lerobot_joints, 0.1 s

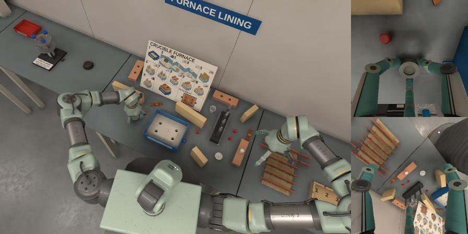R joints -3 126 4 120 -84 87 92, 336 -411 1091, 0 0 -100, 0 100 0, 142, tips 0 -82 147, 71 41 147, -71 41 147. L joints 85 41 -109 96 -120 80 -41, 503 240 800, 0 0 -100, 26 -96 0, 45, tips 0 31 146, 27 -15 146, -27 -15 146. Torso joints 358. Base. Camera -28 -37 1953, 45 3 -89, 19 -98 6
{"right_j1.pos": -2.7, "right_j2.pos": 125.5, "right_j3.pos": 3.6, "right_j4.pos": 120.2, "right_j5.pos": -83.6, "right_j6.pos": 87.0, "right_j7.pos": 92.0, "right_grip.pos": 100, "right_thumb_x.pos": 0.0, "right_thumb_y.pos": -81.8, "right_thumb_z.pos": 146.7, "right_index_x.pos": 70.7, "right_index_y.pos": 40.8, "right_index_z.pos": 146.7, "right_middle_x.pos": -70.7, "right_middle_y.pos": 40.8, "right_middle_z.pos": 146.7, "left_j1.pos": 84.8, "left_j2.pos": 41.4, "left_j3.pos": -109.2, "left_j4.pos": 95.5, "left_j5.pos": -119.6, "left_j6.pos": 80.1, "left_j7.pos": -41.4, "left_grip.pos": 32, "left_thumb_x.pos": 0.0, "left_thumb_y.pos": 30.7, "left_thumb_z.pos": 146.3, "left_index_x.pos": 26.6, "left_index_y.pos": -15.2, "left_index_z.pos": 146.1, "left_middle_x.pos": -26.5, "left_middle_y.pos": -15.2, "left_middle_z.pos": 146.1, "t1.pos": 357.6, "forward.pos": 0.0, "left.pos": 0.0, "turn_left.pos": 0.0}

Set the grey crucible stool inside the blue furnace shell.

{"right_j1.pos": -2.8, "right_j2.pos": 125.5, "right_j3.pos": 3.6, "right_j4.pos": 120.2, "right_j5.pos": -83.6, "right_j6.pos": 87.0, "right_j7.pos": 92.0, "right_grip.pos": 100, "right_thumb_x.pos": 0.0, "right_thumb_y.pos": -81.8, "right_thumb_z.pos": 146.7, "right_index_x.pos": 70.7, "right_index_y.pos": 40.8, "right_index_z.pos": 146.8, "right_middle_x.pos": -70.7, "right_middle_y.pos": 40.8, "right_middle_z.pos": 146.8, "left_j1.pos": 84.8, "left_j2.pos": 41.4, "left_j3.pos": -109.2, "left_j4.pos": 95.5, "left_j5.pos": -119.6, "left_j6.pos": 80.1, "left_j7.pos": -41.4, "left_grip.pos": 18, "left_thumb_x.pos": 0.0, "left_thumb_y.pos": 25.5, "left_thumb_z.pos": 145.5, "left_index_x.pos": 20.6, "left_index_y.pos": -11.9, "left_index_z.pos": 144.9, "left_middle_x.pos": -20.5, "left_middle_y.pos": -11.8, "left_middle_z.pos": 144.9, "t1.pos": 357.6, "forward.pos": 0.0, "left.pos": -0.1, "turn_left.pos": 0.0}
